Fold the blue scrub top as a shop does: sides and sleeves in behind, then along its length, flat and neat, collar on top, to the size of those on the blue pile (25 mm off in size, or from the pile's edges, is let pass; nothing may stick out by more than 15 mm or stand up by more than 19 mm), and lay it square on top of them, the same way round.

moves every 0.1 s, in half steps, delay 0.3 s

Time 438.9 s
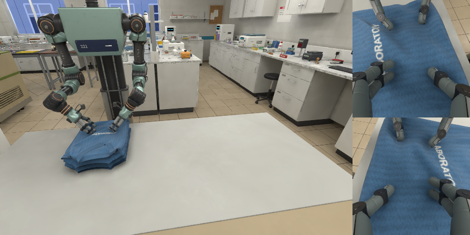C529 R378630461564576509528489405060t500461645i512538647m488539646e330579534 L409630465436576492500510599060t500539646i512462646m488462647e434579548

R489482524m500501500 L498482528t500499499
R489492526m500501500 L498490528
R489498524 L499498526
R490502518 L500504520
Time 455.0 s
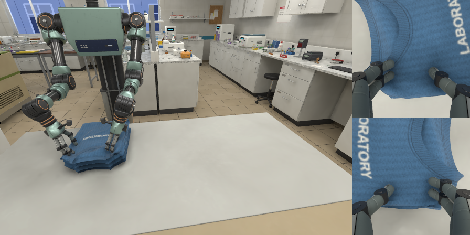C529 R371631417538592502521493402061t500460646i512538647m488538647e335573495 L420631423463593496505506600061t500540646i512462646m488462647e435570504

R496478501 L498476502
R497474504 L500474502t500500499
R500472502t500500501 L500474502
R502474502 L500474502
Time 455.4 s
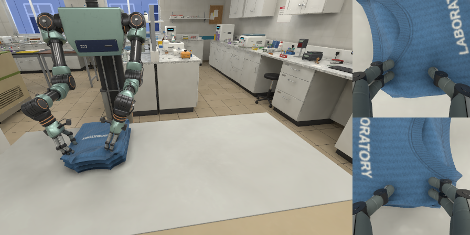C529 R371630418538593502521493402060t500461645i512538647m488538647e335573495 L419630423463593496505506600060t500539646i512462646m488462646e434570504

R502474500 L500474502m500500501
R502474502 L500474502
R500474502 L500476502
R500476502 L500476502
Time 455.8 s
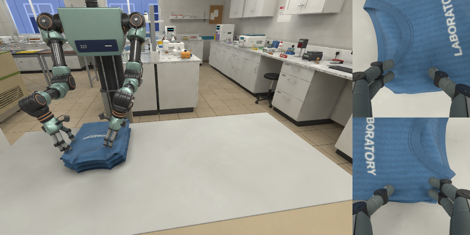C529 R370625418538593502521493402060t500460646i512538647m488538647e335573495 L419625423463593496505507600060t500539645i512462646m488462646e434570505

R500480502 L502480502
R502486502 L502486502
R502490502 L500490502
R500492502 L500490502
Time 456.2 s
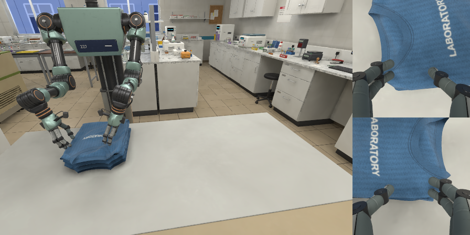C529 R370620418538593502521493402060t500461646i512538647m488538647e336573495 L419620423463593496505507600060t500539645i512462646m488462647e433570505

R499488504 L501488504500500502500
R499484506500498498500 L503486507
R498482508 L504482509500498502500
R496480511500496498500 L504480513
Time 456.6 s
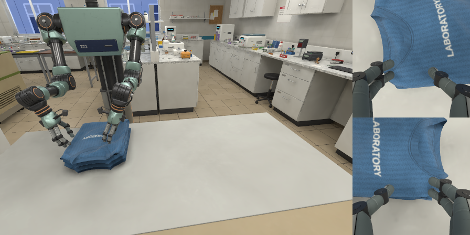C529 R371618418538593502521493402060t500461646i512538647m488538647e336573495 L419618423463593496505507600060t500539645i512462646m488462647e433570504

R495480515 L505480517500498500500
R494480519 L507482524
R491482523500498500500 L509482526500498502500
R491484527500496498500 L510484531
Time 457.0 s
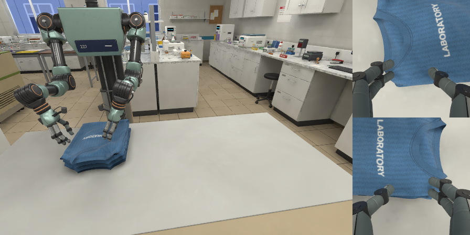C529 R370615419538592502522493403060t500461646i512538647m488538647e335573495 L420614424462592495504507600060t500539645i512462646m488462647e434571506

R488486528 L511486535500498502500
R485488532500498498500 L513486539
R485490536500498498500 L514488544
R484490540 L515490548502498502500
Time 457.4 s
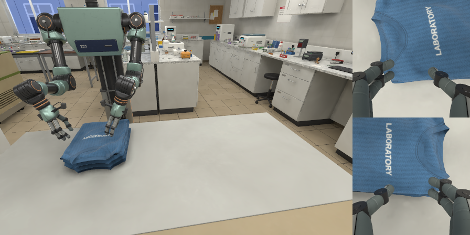C529 R369611423539592503524493403060t500461646i512538647m488538647e334574498 L422611429461592494503507600060t500539645i512462646m488462647e434573510

R481492543500496500500 L518492553
R481494545500496500500 L518494555500498502500
R481496543 L516496550
R484496538500498498500 L514498544
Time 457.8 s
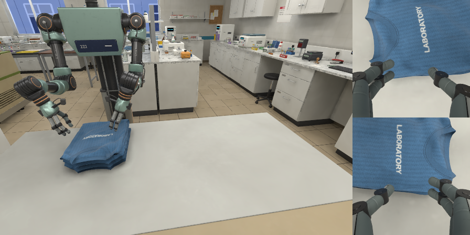C529 R366609429540592504525493404060t500461646i512538647m488538647e332577504 L424609437461592494501507600060t500539645i512462646m488462647e436575517

R486498528 L511498535
R490500518 L507498526
R496500511
L501500504502498500500
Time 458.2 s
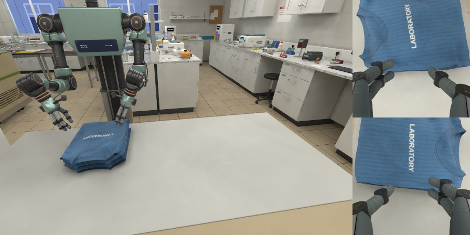C529 R362608438540591504527492404060t500461646i512538647m488538647e328578511 L428608447460591493500508600060t500539645i512462646m488462647e439578526

hold
hold
R503500495 L497500505
R505502487 L496504511
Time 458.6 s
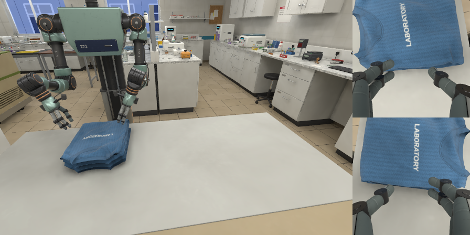C529 R361609440541591505528493404060t500461646i512538647m488538647e326579513 L429608450460591493500507600060t500539645i512462646m488462647e441579529

R509508475 L490510518500500502500
R515512468500500502500 L487512522
R518514463 L487514526499500504500
R518514461 L487514526
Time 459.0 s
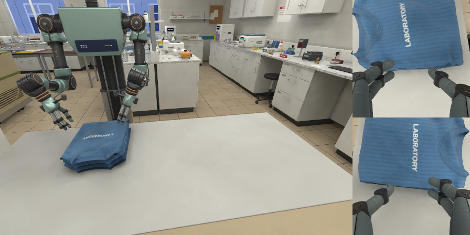C529 R361609439541591505528493404060t500461646i512538647m488538647e327579512 L428609451460591494499507600060t500539645i512462646m488462647e440579529

R516516460500500502500 L484516527
R516516458 L482516527498502502500
R516514458498500502500 L484516527497502504500
R516514458498500502500 L486516528499500504500
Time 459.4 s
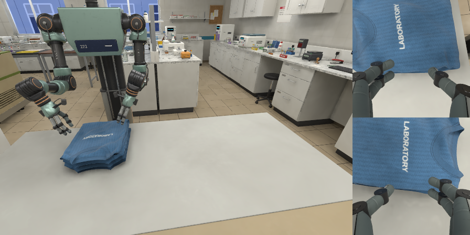C529 R364612432540591505528493404060t500461646i512538647m488538647e330577505 L426611455458591493499507600060t500539645i512462646m488462647e438579535

R518514461 L486514528
R517514465500500502500 L487514524500500502500
R511510474 L488510520
R506506481 L491508513500500502500
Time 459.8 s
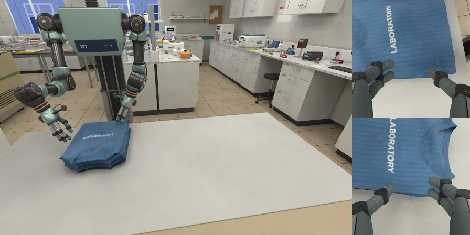C529 R368616423539592505528493404060t500461646i512538647m488538647e333574498 L422615460456590493500508600060t500539645i512462646m488462647e435579541

R502508492498502502500 L496510509
R500512498 L499514504
R501520504 L500522502
R502526502 L500528502
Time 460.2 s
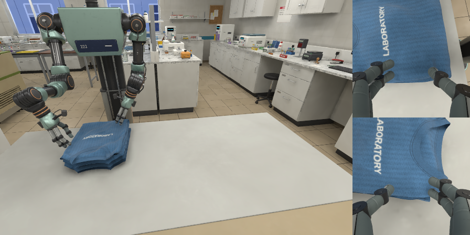C529 R371618416538592505528493404060t500461646i512538647m488538647e335572492 L420618464455589493500508600060t500539645i512462646m488462647e432579546

R500532502 L500534502
R498530502 L500534502
R498530502 L500534502
R500530502 L500532502
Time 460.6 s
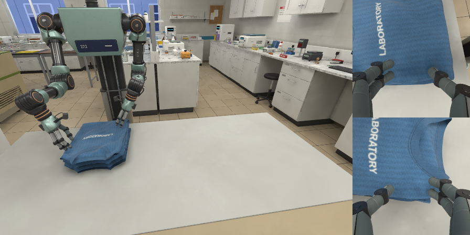C529 R371622416537593504527493404060t500461646i512538647m488538647e336572492 L420622464455589493500508600060t500539645i512462646m488462647e433579547

R500522502 L502524502
R500516502 L502518502
R498508502 L502512502
R494506501
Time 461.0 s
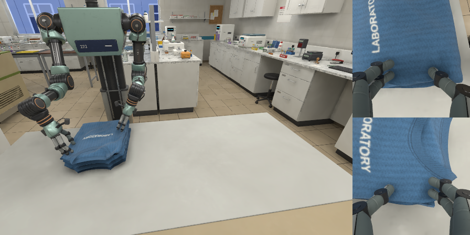C529 R371629416537593504528493404060t500461646i512538647m488538647e335572492 L420629464455589493500508600060t500539645i512462646m488462647e434579547

R492508500 Lt500501501
R492508500 Lt500502501m500501500
R492508500
Rm500500499 L500508502
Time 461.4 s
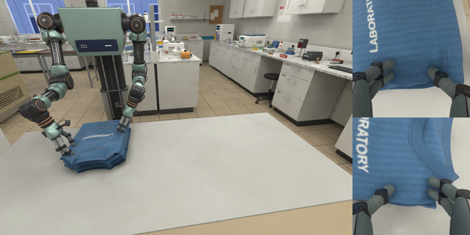C529 R370631416538593504528493404060t500461646i512538647m488538647e335572492 L420631464455589492500509600059t500538645i512462646m488462647e434579547

R494504501 L500502502
R496496501m500501500 L499494504
R496484501t500500499 L500482502
R497472504 L500472502t500502500
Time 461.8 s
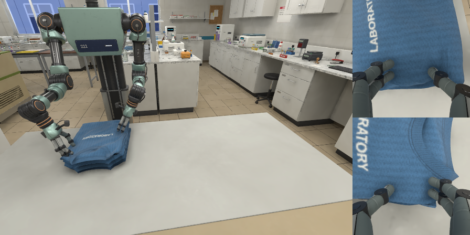C529 R370631416538592504527493404060t500461646i512538647m488538647e334572491 L420631464455589492500508600059t500538645i512462646m488462647e434579547

R499464504 L499464504
R501460504m500499500 L499462504t500500499
R502462502t500500501 L499462504t500499500
R502464502 L500464502
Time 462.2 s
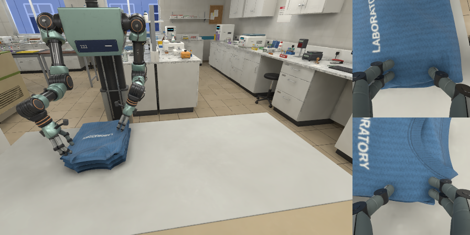C529 R369628415537593504527493404060t500461645i512538647m488539646e334572492 L420628464455589493500508600060t500540646i512462646m488462647e433579547

R500472500 L500470500
R500478500 L500478500
R500488502
hold
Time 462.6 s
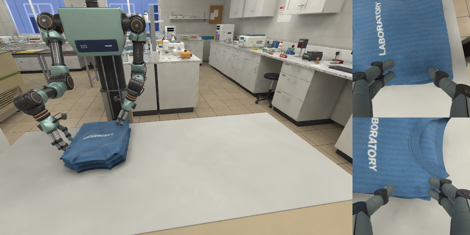C529 R369621416537593504527493404060t500461645i512538647m488538646e334572492 L420620465455589492500508600060t500539646i512462646m488462647e432579547

hold
hold
hold
R499498506 L498498508
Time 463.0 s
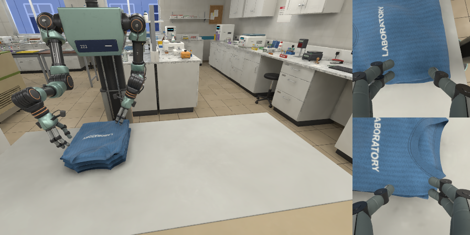C529 R369618416537593504527493404060t500461646i512538647m488538646e335572492 L420618464455589493500508600060t500539646i512462646m488462647e432579546

R496496509 L499498514500500502500
R495494515500500498500 L498498522
R494492519 L497498526500500502500
R493492525 L496498528499500504500
R490492531500498498500 L496500528
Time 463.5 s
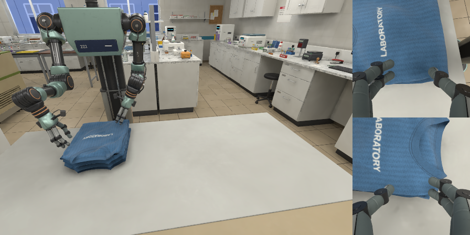C529 R369618417538593504527493404060t500461646i512538647m488538646e334572492 L420618466454589493500508600060t500539646i512462646m488462647e432579547

R489490533 L497500524
R489488535500500498500 L496500518500502502500
R489488535500500498500 L498504510
R489488535 L499512504
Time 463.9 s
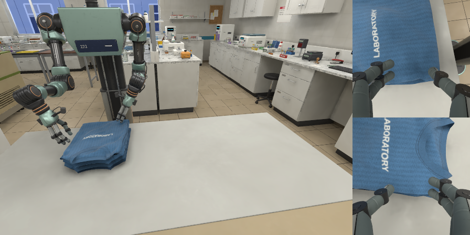C529 R367617421539592504528493404060t500461646i512538647m488538646e333574496 L419618471453588492499508600060t500539646i512462646m488462647e433578552

R489488535500500498500 L500524502
R489488535500500498500 L500530502
R487490534 L500534502
R489490536502500498500 L500534502
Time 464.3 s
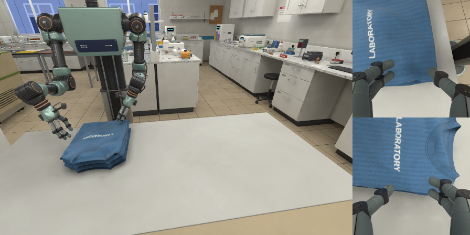C529 R365614428540592504528492404060t500461646i512538647m488538646e331576502 L419620472452587492500509600060t500539646i512462646m488462647e433578555

R489488535501500496500 L502534502
R489488535 L502532502
R489488535500500498500 L500526502
R489490535 L500518502
